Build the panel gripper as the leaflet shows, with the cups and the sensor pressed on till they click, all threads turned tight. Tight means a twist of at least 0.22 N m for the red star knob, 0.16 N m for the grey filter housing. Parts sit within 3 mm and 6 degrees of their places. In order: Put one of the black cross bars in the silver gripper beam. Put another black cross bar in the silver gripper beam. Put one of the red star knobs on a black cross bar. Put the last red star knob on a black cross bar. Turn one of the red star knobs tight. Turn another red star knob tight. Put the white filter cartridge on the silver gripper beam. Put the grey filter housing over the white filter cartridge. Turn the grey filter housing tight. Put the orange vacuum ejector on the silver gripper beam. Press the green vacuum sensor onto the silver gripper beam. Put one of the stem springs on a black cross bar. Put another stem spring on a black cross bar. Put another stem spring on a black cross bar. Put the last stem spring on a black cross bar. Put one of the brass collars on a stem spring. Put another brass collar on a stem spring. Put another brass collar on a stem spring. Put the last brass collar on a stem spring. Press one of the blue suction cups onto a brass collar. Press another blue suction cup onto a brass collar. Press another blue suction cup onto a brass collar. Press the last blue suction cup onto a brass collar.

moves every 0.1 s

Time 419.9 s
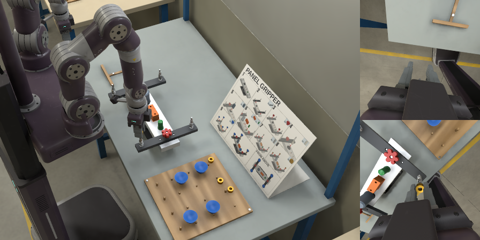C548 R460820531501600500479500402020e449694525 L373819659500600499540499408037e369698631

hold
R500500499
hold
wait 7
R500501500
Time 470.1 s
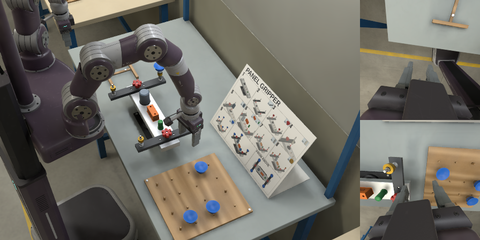C548 R506830530499600502561502421064e475710522 L373819659500600499540499408037e369699629

R524519459499517499500
R520524466499514499500
R515527475499511499500
R509523486500506499500
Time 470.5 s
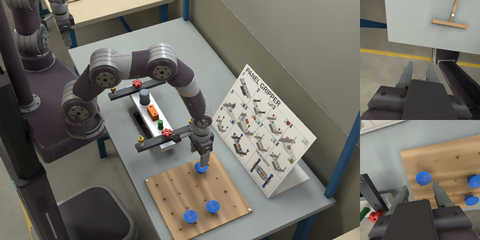C548 R515840516500600502542502409064e483720513 L373819659500600499540499408037e369699629

R503515494500502499500
R500507498
hold
hold
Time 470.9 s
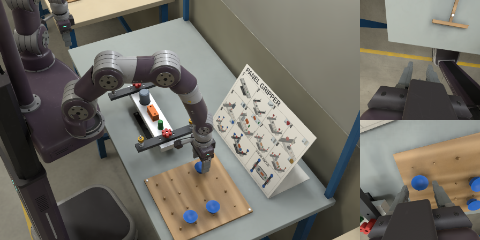C548 R516845514500600502540501408064e485724512 L373819659500600499540499408037e369699629

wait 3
R500499500
hold
R499499500
hold
hold
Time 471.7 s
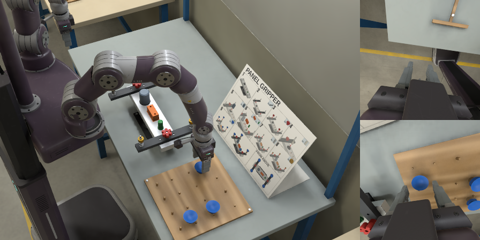C548 R516845514500600502540501409064e485724512 L373819659500600499540499408037e369699629

R499503500
R500508500499501500500
R500513500
R499516499
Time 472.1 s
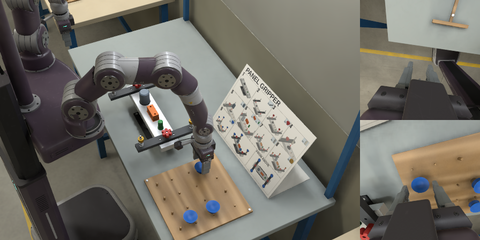C548 R516848515500600501540501408064e486727513 L373819659500600499540499408037e369699629

R499514499
R499510499
R499504500499499500500
R499501500
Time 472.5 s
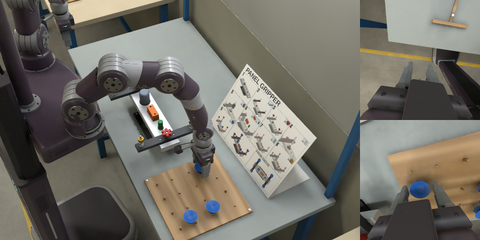C548 R516853514500600500540500408064e488731513 L373819658500600499540499408037e369699629

hold
R499499499500500499460
R499499499500500499460
R499499499500500500460
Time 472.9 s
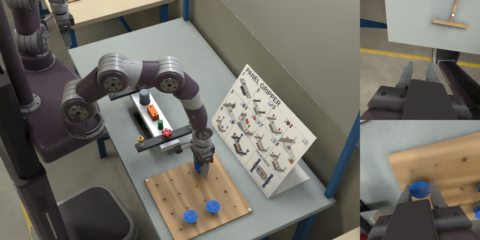C548 R516853514501600500540499409046e488731513 L373819659500600499540499408037e369699629

R500499500500500500490
R500498500500500500490
R499493499500500500490
R499485499
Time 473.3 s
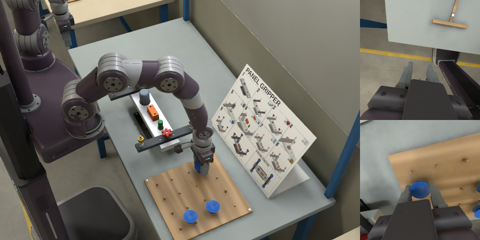C548 R516852514501600500540499409046e487730513 L373819659500600499540499408037e369699629

R498474501
R495465504
R487460511
R479459519
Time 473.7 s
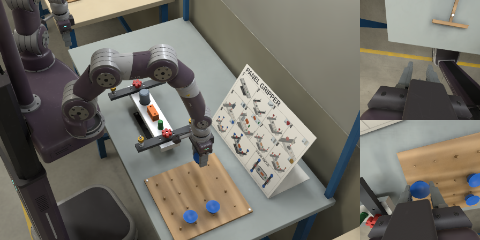C548 R515841516501600500540499409046e482718514 L373819658500600499540499408037e369699629

R471464527
R466472532
R463480534501500501500
R462486535
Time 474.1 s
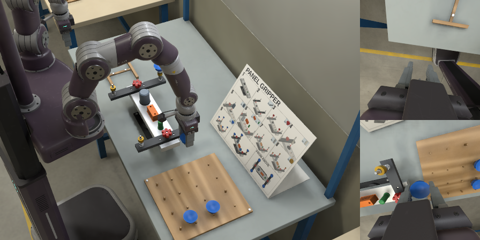C548 R501826530502600499540499409046e470705522 L373819659500600499540499408037e369699629

R461489536
R460491536
R460492536
R460492536
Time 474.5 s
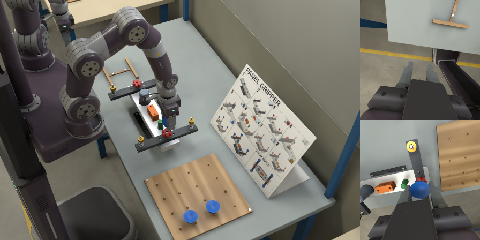C548 R484822546501600499540499408046e459700532 L373819659500600499540499408037e369699629

R460491537
R460491537
R460492536
R460492536
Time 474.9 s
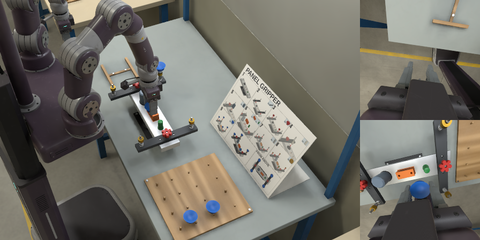C548 R467818562502600499540499409046e447697541 L373819659500600499540499408037e369699629

R460492536
R461492536
R461491537
R460492537
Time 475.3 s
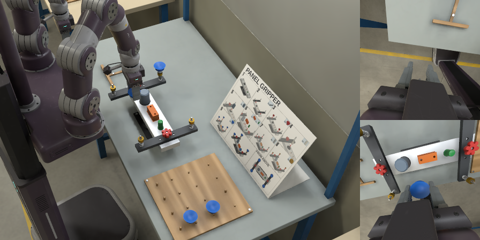C548 R450815578501600500540499408046e436695548 L373819659500600499540499408037e369699629

R460492536
R461493536
R463498534
R468504529
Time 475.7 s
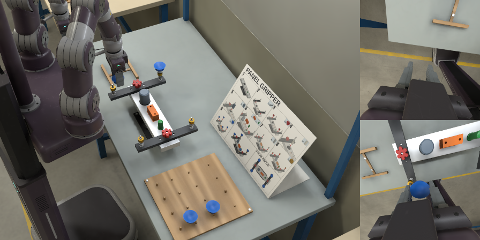C548 R436812592501600500540499409046e426697555 L373819659500600499540499408037e369699629

R479509519
R489511508
R496507502
R499502500
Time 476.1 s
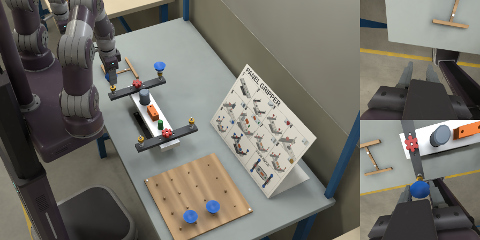C548 R428816599500600500540500409046e424701559 L373819659500600499540499408037e369699629

hold
hold
hold
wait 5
R500501498
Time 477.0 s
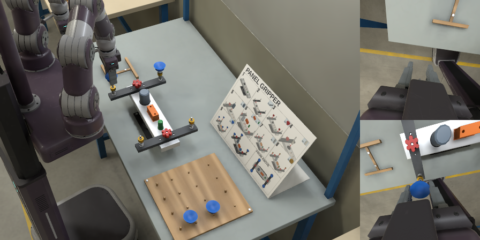C548 R428816599500600500540500409046e424701560 L373819659500600499540499408037e369699629

R500503498
R500504498
R500504499
R500504499
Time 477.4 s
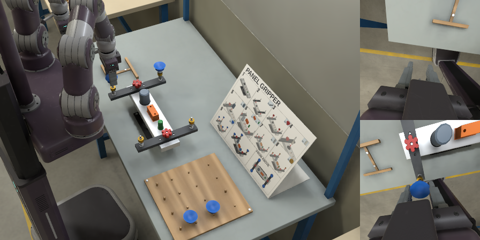C548 R428818599500600500540500409046e424702561 L373819659500600499540499408037e369699629

R500505499
R500505498
R500506498
R500499499
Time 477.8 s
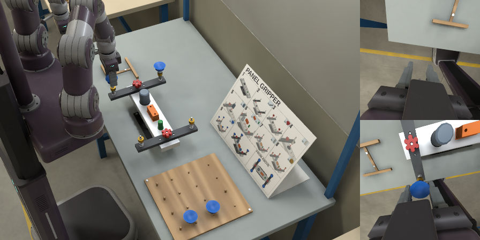C548 R428819599500600501540500408046e424703561 L373819659500600499540499408037e369699629

hold
hold
hold
hold
hold
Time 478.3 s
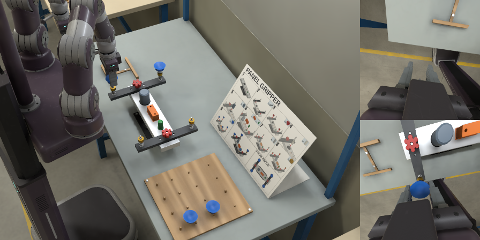C548 R428819599500600500540500409046e424703561 L373819659500600499540499408037e369699629

hold
R499500498
R498500497
R499500496
hold
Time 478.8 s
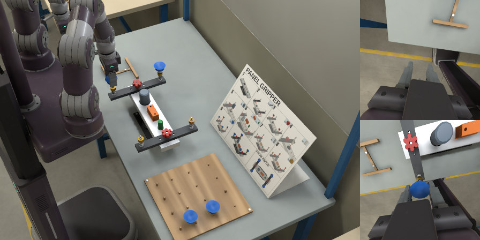C548 R428819598500600500540500409046e424702561 L373819659500600499540499408037e369699629

R501500498
R502500499
R501500500
R500499501500499500500
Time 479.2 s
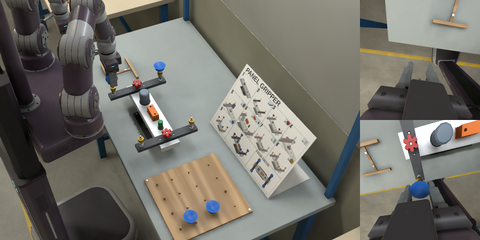C548 R428819598500600500540500409046e424703561 L373819659500600499540499408037e369699629

R499499501
hold
R498500500
R498500499
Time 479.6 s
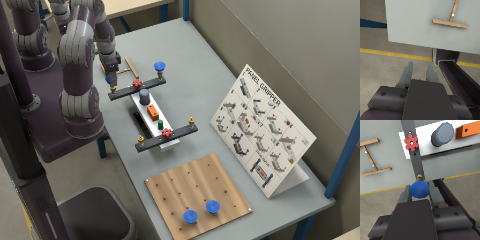C548 R428819599500600500541500409046e424703561 L373819659500600499540499408037e369699629

R499501499
R500503498
R500504498
R500505499
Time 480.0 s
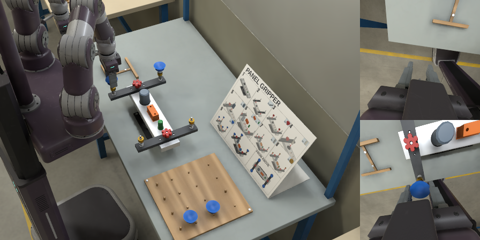C548 R428821598500600500541500409046e424703562 L373819659500600499540499408037e369699629

R500504499
R500503499
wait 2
R500504499
R500506499
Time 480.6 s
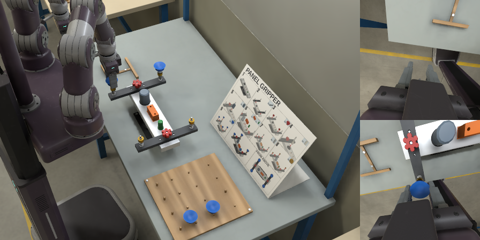C548 R428822599500600500541500409046e424704562 L373819659500600499540499408037e369699629

R500508499
R500509499
R499509499
R499508499
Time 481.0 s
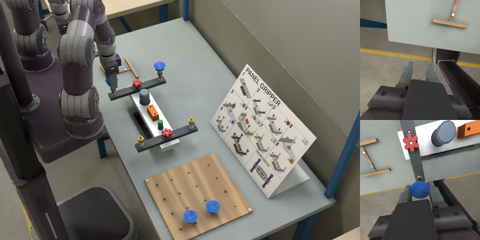C548 R428822599500600500541500409046e424704563 L373819658500600499540499408037e369699629

R499503499
R499499499501500501500
R499498499
hold
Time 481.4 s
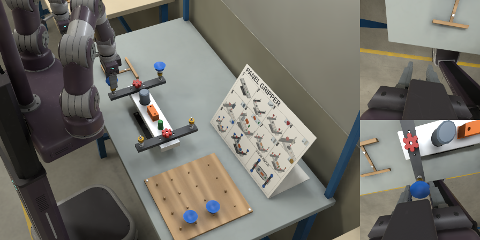C548 R428822599500600500541500409046e424704562 L373819659500600499540499408037e369699629

hold
R500499498500500500500
hold
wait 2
R500499498500500500515
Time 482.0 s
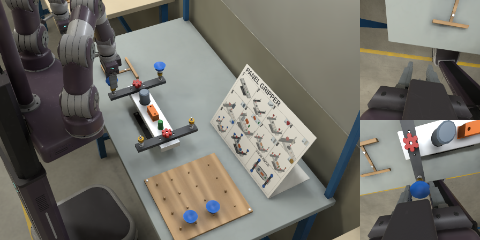C548 R428822599500600500541500409046e424704562 L373819659500600499540499408037e369699629

hold
hold
hold
R499497499
R499490500501500501500
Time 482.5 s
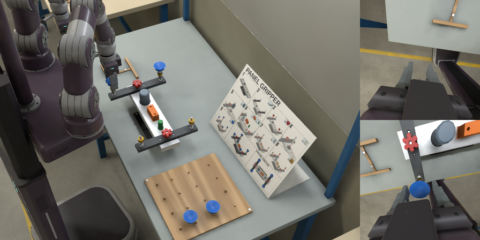C548 R428821598500600500541500409061e424704562 L373819659500600499540499408037e369699629

R502482496501502501500
R510476486500505500500
R519478474500507500503
R527488464500508500500
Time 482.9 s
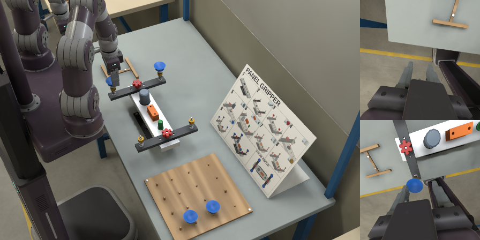C548 R432813593499600502535502406061e426697554 L373819659500600499540499408037e369699629

R531500458500508500500
R533507456499508500500
R533510456499508500500
R532511456499507499500
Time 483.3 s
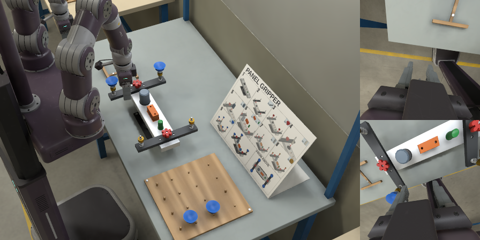C548 R446814575499600502523502403064e434694546 L373819659500600499540499408037e369699629

R531511455499507499500
R531511454499507499500
R531511454499507499500
R530511454499507499500
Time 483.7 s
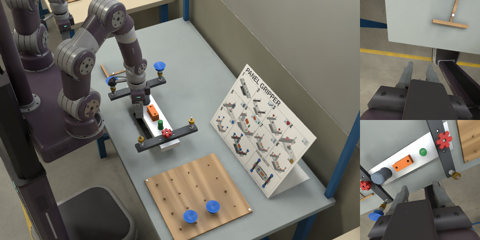C548 R459819557499600502513502401064e445696538 L373819659500600499540499408037e369699629

R529511453499508499500
R528512452499508499500
R527512451499507499500
R527511451499507499500
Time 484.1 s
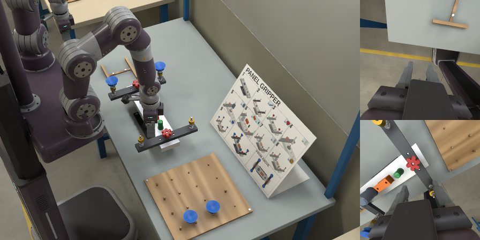C548 R472824537499600502502502400064e456699527 L373819659500600499540499408037e369699629

R526511451499507499500
R525512450499507499500
R523512450498508499500
R523512450498508499500
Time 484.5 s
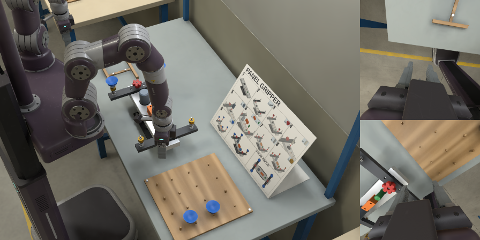C548 R483829516499600502491502400064e465704513 L373819659500600499540499408037e369699629

R523512449498507499500
R522512449499507499500
R521511449499507499500
R519511448498507499500
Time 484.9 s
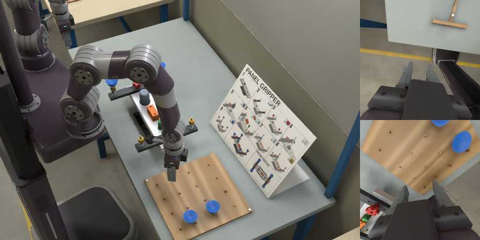C548 R491834498500600502482502402064e471710498 L373819659500600499540499408037e369699629

R519511448498507500500
R519511449499507500500
R519512451499507499500
R517513454499507499500
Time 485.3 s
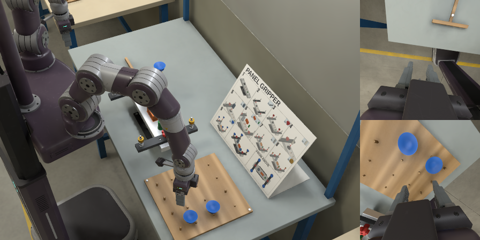C548 R501839474500600502471502404064e475718484 L373819658500600499540499408037e369699629

R514513461499506500500
R509512475499504500500
R504509487
R501504495
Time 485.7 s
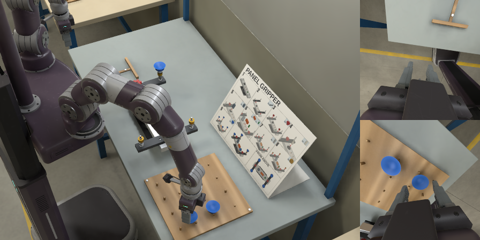C548 R505844462500600502465502406064e477725477 L373819658500600499540499408037e369699629

hold
hold
hold
R500503500
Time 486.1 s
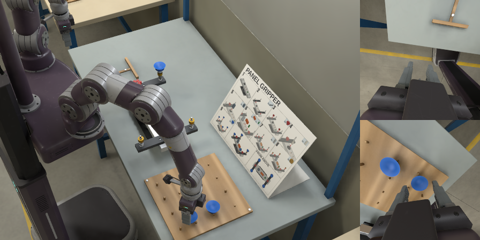C548 R505845462500600501465501406064e477725477 L373819658500600499540499408037e369699629

R500508501
R499513501499501500500
R499515501
R499513500
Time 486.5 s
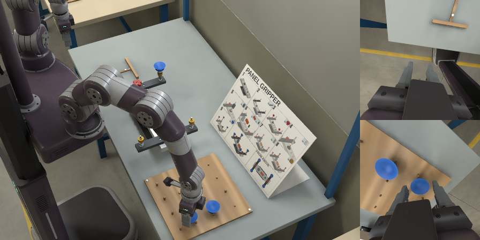C548 R505850462500600500464500407064e478730477 L373819658500600499540499408037e369699629

R500509500
R500504500
hold
hold
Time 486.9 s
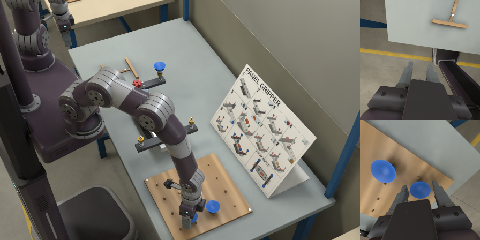C548 R506853462500600500464500407064e479732476 L373819658500600499540499408037e369699629

R499499500500500499460
R499499500500500500460
R499499500500499500460
R499499500500499500490
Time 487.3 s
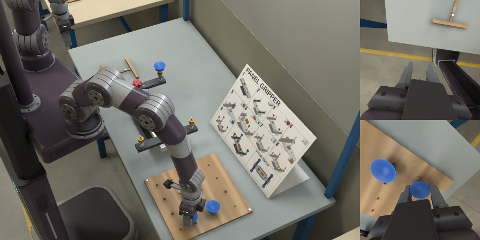C548 R505853462501600500465501406047e479732476 L373819658500600499540499408037e369699629

R499496500500500500490
R499490500499500500490
R500483505499502500500
R500478514500505500500
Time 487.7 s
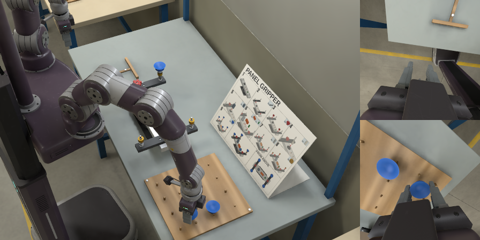C548 R506848464501600499462500407047e478729478 L373819658500600499540500408037e369699629

R500476527500508500500
R500478539500510500500
R500480547500511500500
R500481549501511500500
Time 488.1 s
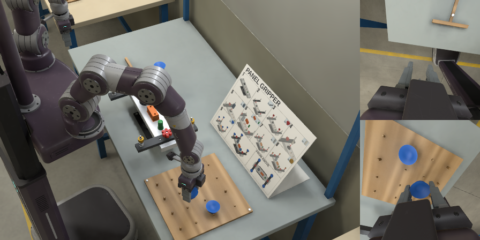C548 R506839481501600498449499414047e477719489 L373819658500600499540500408037e369699629

R500482549501511500500
R500483549501511500500
R500483550501511500500
R501483550502511500500
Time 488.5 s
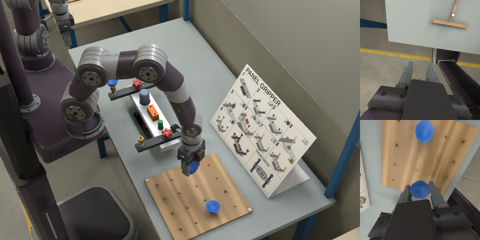C548 R507831502501600498435499424047e475712504 L373819659500600499540500408037e369699629

R501482550502511501500
R500482550501511501500
R500482549501511500500
R501483549501511500500
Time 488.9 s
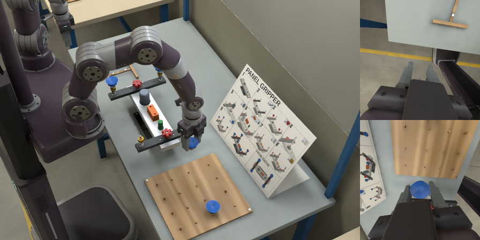C548 R507824524501600499424500436047e472707517 L373819659500600499540499408037e369699629

R501483549501511500500
R501482549501511500500
R500483548502511500500
R500486545502510500500
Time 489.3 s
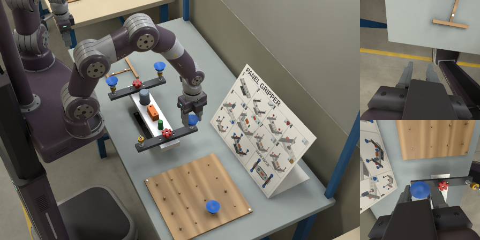C548 R507817545501600499414500449047e468704528 L373819659500600499540499408037e369699629

R500492535501508501500
R501499522501506501500
R500503511
R500502504
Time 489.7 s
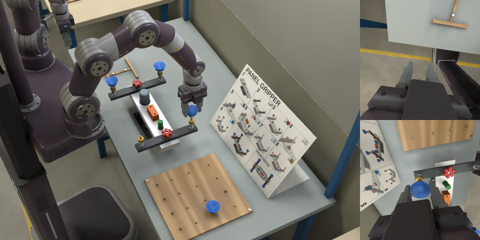C548 R508816554500600500411500455047e468705533 L373819659500600499540499408037e369699629

hold
hold
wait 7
R499500499
R500502499
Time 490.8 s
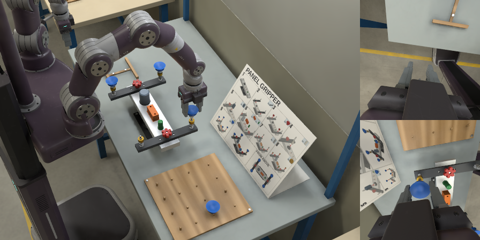C548 R508817554500600500411500455047e468705534 L373819659500600499540499408037e369699629

R500503499
R500504499
R499504498
R499504498
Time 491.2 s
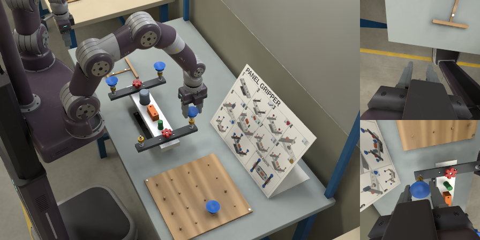C548 R508819554500600500411500455047e469707534 L373819659500600499540499408037e369699629

R499504499
R500505500
R499505499
R499504499
